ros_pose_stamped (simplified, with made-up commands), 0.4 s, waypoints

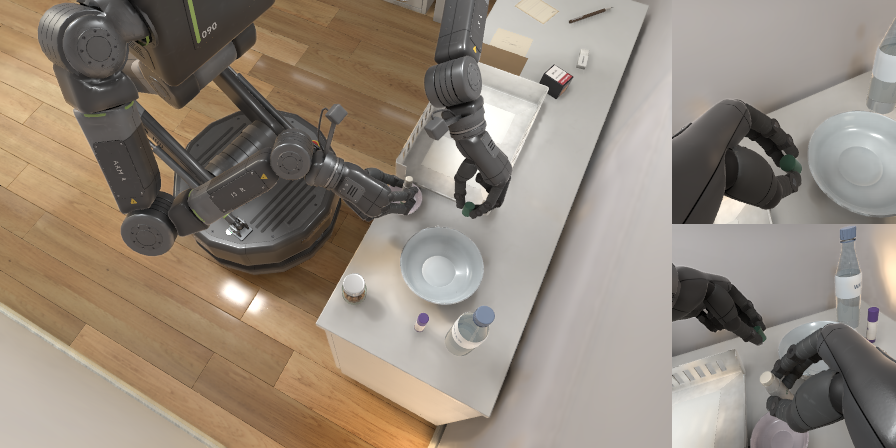R 525 1 100, 35 70 -62, 93 -35 13, 12, tips 15 31 125, 24 57 126, 6 59 125, -10 43 56, -22 42 51. L 636 43 107, 8 -39 -92, -99 -15 -3, 11, tips 15 -32 124, 24 -58 126, 6 -57 125, -10 -43 56, -22 -42 51. Camera 724 -383 880, -30 29 -91, 77 64 -5
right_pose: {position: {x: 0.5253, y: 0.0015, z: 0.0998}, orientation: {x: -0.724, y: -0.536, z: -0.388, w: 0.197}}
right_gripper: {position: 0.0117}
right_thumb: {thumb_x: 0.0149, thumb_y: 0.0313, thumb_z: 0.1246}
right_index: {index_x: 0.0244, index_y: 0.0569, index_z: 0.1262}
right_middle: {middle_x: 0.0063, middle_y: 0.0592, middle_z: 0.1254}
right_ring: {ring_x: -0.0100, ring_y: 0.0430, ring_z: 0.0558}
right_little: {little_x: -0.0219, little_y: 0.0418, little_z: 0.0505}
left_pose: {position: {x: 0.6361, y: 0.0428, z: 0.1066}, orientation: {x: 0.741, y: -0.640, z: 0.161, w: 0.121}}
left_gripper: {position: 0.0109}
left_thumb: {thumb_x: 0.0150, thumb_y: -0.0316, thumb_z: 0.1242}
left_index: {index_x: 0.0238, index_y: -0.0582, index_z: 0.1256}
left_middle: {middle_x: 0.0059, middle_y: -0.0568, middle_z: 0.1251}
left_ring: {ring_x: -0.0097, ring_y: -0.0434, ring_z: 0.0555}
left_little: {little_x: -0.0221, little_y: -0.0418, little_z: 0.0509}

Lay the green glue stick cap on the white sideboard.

right_pose: {position: {x: 0.5151, y: 0.0139, z: 0.0805}, orientation: {x: -0.693, y: -0.525, z: -0.396, w: 0.296}}
right_gripper: {position: 0.0000}
right_thumb: {thumb_x: 0.0169, thumb_y: 0.0449, thumb_z: 0.1205}
right_index: {index_x: 0.0225, index_y: 0.0490, index_z: 0.1234}
right_middle: {middle_x: 0.0060, middle_y: 0.0538, middle_z: 0.1231}
right_ring: {ring_x: -0.0101, ring_y: 0.0432, ring_z: 0.0557}
right_little: {little_x: -0.0216, little_y: 0.0418, little_z: 0.0504}
left_pose: {position: {x: 0.7015, y: 0.0555, z: 0.0541}, orientation: {x: 0.740, y: -0.666, z: 0.078, w: 0.051}}
left_gripper: {position: 0.0000}
left_thumb: {thumb_x: 0.0153, thumb_y: -0.0419, thumb_z: 0.1215}
left_index: {index_x: 0.0229, index_y: -0.0534, index_z: 0.1242}
left_middle: {middle_x: 0.0054, middle_y: -0.0517, middle_z: 0.1220}
left_ring: {ring_x: -0.0099, ring_y: -0.0428, ring_z: 0.0558}
left_little: {little_x: -0.0216, little_y: -0.0410, little_z: 0.0511}
